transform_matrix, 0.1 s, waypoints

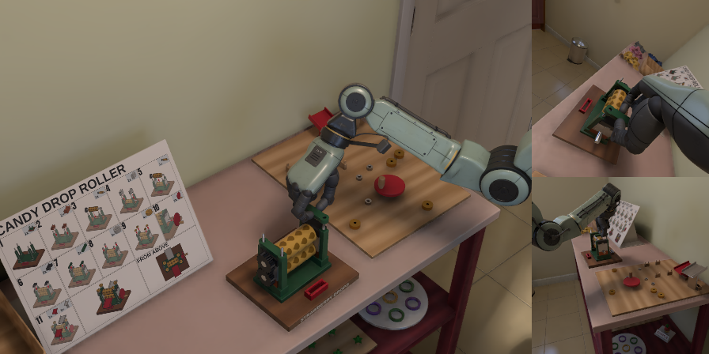R 572 320 157, -1 3 -100, 11 99 3, 5, tips 22 39 128, 24 71 130, 8 54 75, -14 51 68. Base. Camera -197 1321 1358, 51 -56 -66, -74 -67 0
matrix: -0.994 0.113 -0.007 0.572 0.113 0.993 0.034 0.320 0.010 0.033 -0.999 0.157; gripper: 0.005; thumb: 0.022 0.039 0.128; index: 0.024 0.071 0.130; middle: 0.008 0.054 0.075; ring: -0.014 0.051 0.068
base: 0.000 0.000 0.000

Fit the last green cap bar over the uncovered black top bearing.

matrix: -0.994 0.113 -0.006 0.572 0.112 0.993 0.034 0.320 0.010 0.033 -0.999 0.154; gripper: 0.000; thumb: 0.023 0.044 0.126; index: 0.025 0.065 0.128; middle: 0.008 0.053 0.076
base: 0.001 0.000 0.000
